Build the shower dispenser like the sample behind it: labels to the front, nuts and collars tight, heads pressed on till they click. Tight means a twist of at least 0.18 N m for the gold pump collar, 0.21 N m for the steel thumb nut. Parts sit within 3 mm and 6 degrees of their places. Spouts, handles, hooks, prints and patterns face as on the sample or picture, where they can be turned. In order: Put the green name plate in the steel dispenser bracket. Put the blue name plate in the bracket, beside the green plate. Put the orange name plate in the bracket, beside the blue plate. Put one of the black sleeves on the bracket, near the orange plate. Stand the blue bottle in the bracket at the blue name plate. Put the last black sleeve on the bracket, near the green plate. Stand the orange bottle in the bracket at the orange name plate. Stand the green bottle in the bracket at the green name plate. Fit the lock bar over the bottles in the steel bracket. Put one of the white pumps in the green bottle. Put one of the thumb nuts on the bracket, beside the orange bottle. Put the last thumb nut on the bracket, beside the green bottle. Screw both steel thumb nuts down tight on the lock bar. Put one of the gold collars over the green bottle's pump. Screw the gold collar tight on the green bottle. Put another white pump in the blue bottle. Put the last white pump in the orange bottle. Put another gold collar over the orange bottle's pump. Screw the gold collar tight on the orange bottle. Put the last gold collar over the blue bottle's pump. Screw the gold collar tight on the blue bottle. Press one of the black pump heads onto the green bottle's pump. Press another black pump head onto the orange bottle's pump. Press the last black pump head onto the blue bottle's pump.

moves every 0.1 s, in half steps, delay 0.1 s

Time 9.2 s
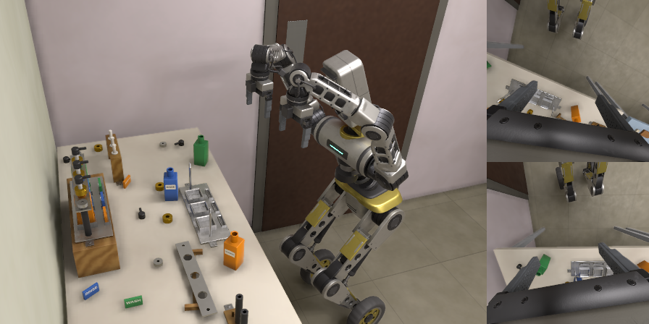C534 R521710654500600500552500415110e544682716 L548701590500600500553500415110e610681580

hold
R500496500 L500496500
R500488500e500488500 L500488500e500488500
R500478500e500476500 L500478500e501476498
R500468500e499464502 L500466500e501464498
R500458500e500458500 L500458500e499458502
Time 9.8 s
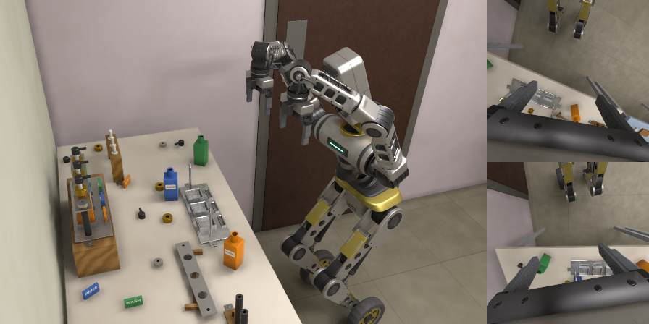C534 R521706654500600500552500415110e544678716 L548697590500600500553500415110e610676580

R500448500e501456496 L500448500e497456507
R500448500e501456496 L500448500e498456510
R500452500e501458498 L500452500e500454511
R500460500e500458500 L500460500e501458498
R500462500e499460502 L500462500e500460494
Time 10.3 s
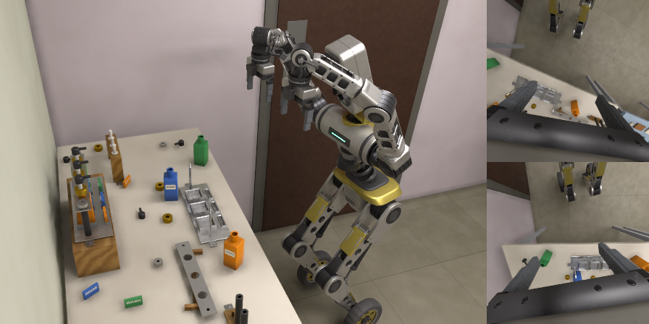C534 R521693654500600500552500415110e545666716 L548683590500600500553500415110e610664582

R500460500e499460502 L500460500e500458500
R500456500e500458500 L500456500e500456504
R500456500e500458500 L500456500e501456503
R500458500e500458500 L500458500e500458500
R500460500e500458500 L500460500e500458500
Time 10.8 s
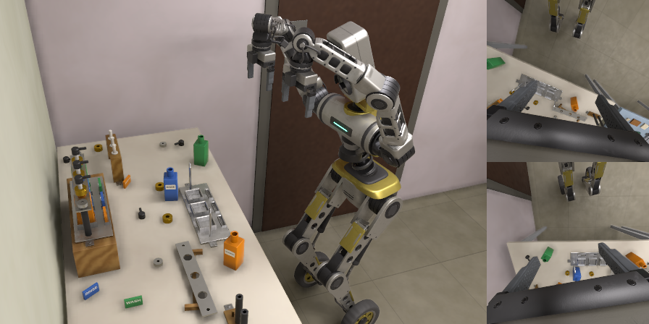C534 R521681653500600500552500415110e545655716 L548672590500600500553500415110e610653582

R500460500e500458500 L500460500e500460500
R500460500e500460500 L500460500e499460497
R500460500e500460500 L500460500e499460497
R500460500e500460500 L500460500e500460500
R500462500e500460500 L500460500e501460498
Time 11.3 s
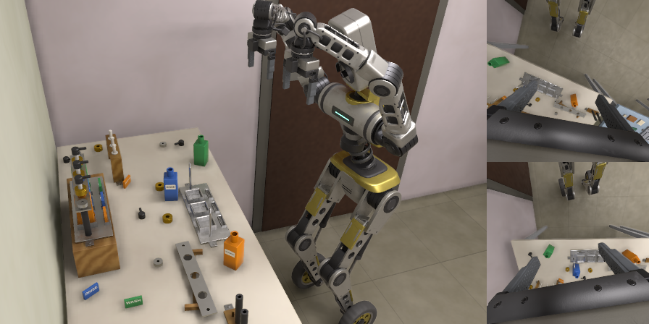C534 R521670653500600500552500415110e545644716 L548661590500600500553500415110e610642582

R500462500e499460502 L500462500e498462493
R500468500e499460504 L500468500e502462488
R500478500e498468506 L500478500e504468491
R500490500e499484502 L500490500e503482497
hold
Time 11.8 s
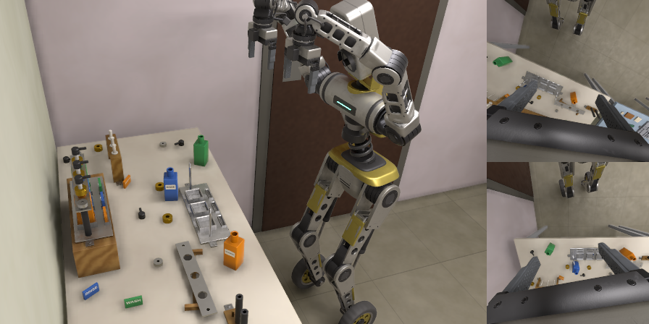C534 R521663654500600500553500415110e544635717 L548654590500600500553500415110e611633580

hold
hold
hold
B503500500
B513500499
B529500497
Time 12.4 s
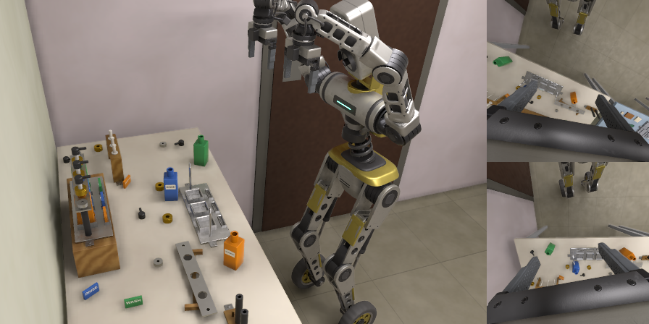C534 R521663653500600500552500415110e543635715 L547654590500600500553500415110e609633579

B544500495
B551500495
B548500495
B538500496
B523500497
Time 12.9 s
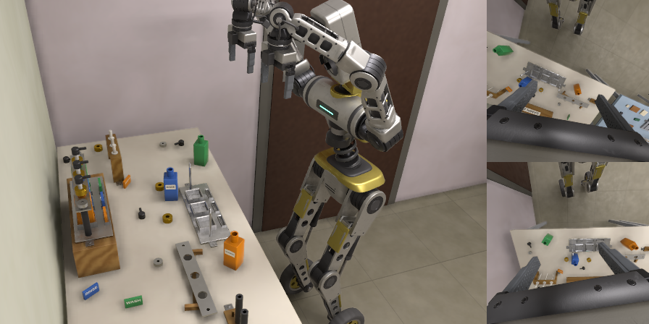C534 R500664642500600500551500414110e523635704 L526654579500600500551500414110e587633567

B511500498
B513499495
B527499490
B543499485
B552500483
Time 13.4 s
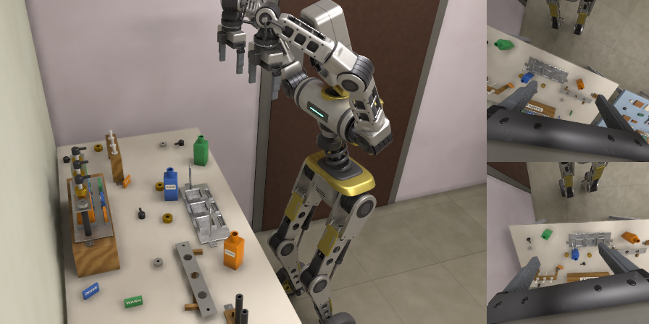C534 R492663640500600500549500413110e514635701 L515654576499600500549500413110e574633562

B553500482
B546499484
B533499489
R503498503 B517500494
B509500496
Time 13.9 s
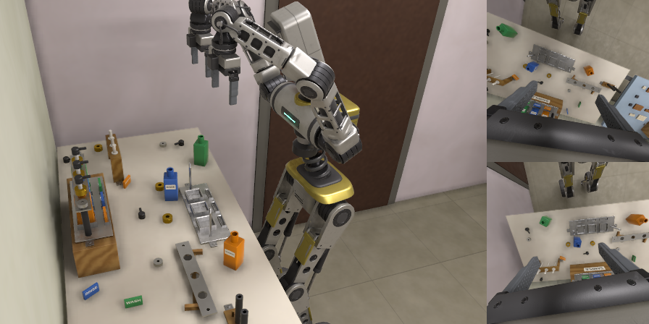C534 R469664634501600500544500410110e498635694 L489654568501600500544500410110e551633553

B517500492
B533500484
B547499478
B553499475
B553499475
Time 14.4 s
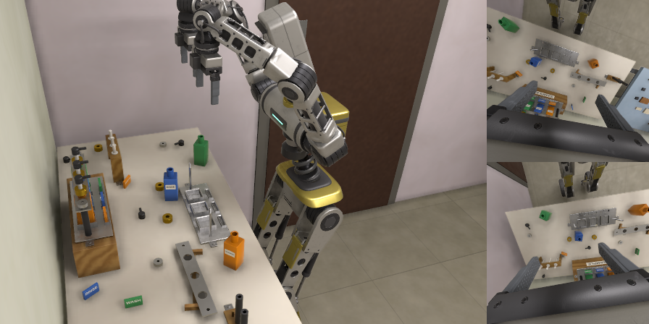C534 R456663632500600500539500408110e486635691 L473654566500600500540500408110e530633546

R504498503 L504498503 B546499478
B533499485
B516500492
hold
hold
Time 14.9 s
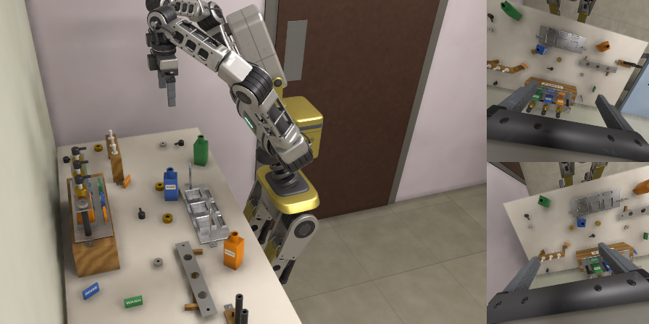C534 R439664632501600500534500406110e475635689 L452654565501600500534500406110e512633542

hold
hold
hold
hold
hold
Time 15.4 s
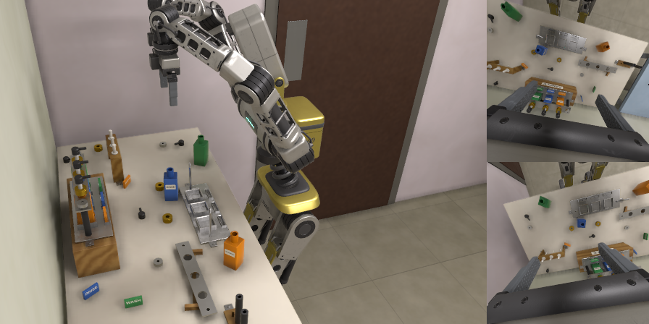C534 R440663632500600500534500406110e476635689 L453654565500600500534500406110e513633542

E505512
E516539
E528570
E537590
E537590
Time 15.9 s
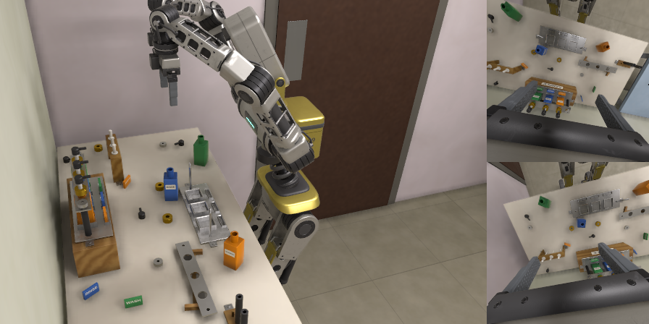C534 R440663632500600500534500406110e476635689 L453654565500600500534500406110e513633542

E528567
hold
hold
hold
hold
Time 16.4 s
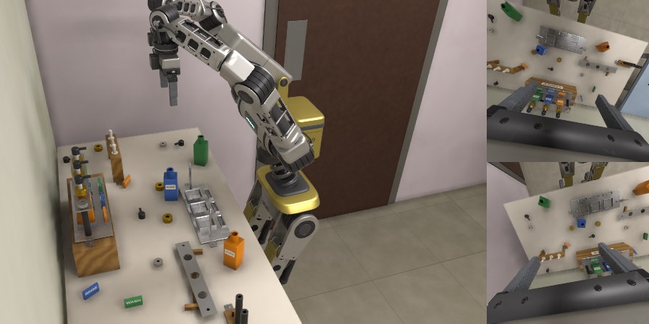C534 R440663632500600500534500406110e476635689 L453654565500600500534500406110e513633542

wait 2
L499500497
L496504488
L492514474500500500460
L489544455500500500460
L485574441500500500460
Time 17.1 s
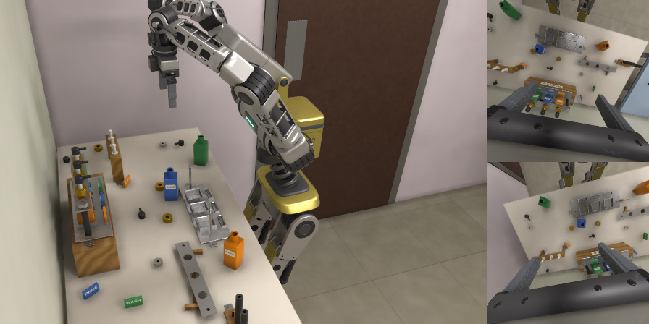C534 R440663632500600500534500406110e476635689 L452656561500600500534500406110e513635538

L483590434e512520436
L483590436e512522443
L485590437500500500460
L485590437500500500460e497542437
L483590436500502500465
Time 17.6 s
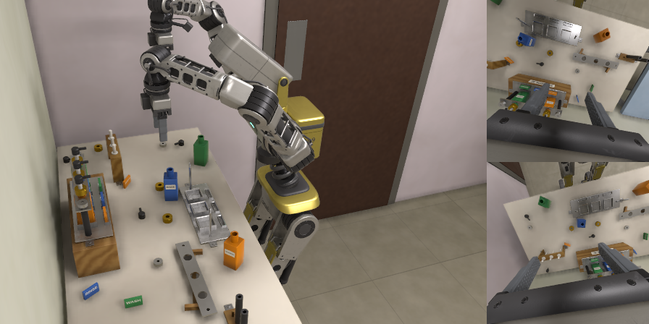C534 R440663632500600500534500406110e476635689 L448680544500600500534500406050e515642521

L481590436
L483590436
L485590437
L485588437e493552459
L483588436
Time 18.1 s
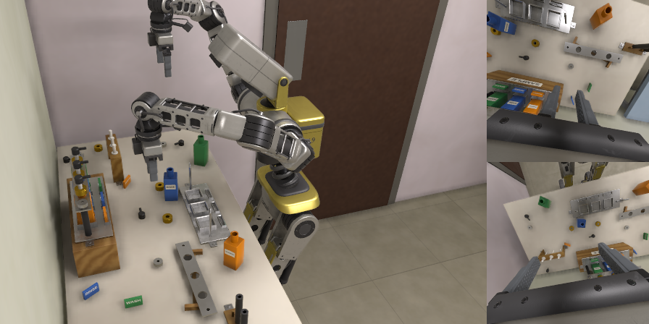C534 R440663632500600500534500406110e476635689 L444705527500600500533500406030e513655509

L483590436
L483590436e490558469
L483590436
L483590436
L485590435
